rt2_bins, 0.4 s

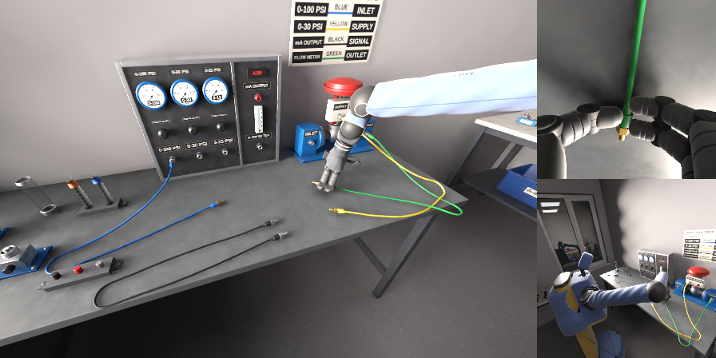R 792 -265 5, 8 21 -97, -94 34 0, 6, tips 0 -16 158, 15 12 158, -15 14 160. Base. Head -3 36. Camera 143 -10 522, 81 -4 -59, -5 -100 0

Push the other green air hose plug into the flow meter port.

0 128 128 131 128 128 127 255 128 129 127 128 127 128 128 127 128 128 128 128 128 128
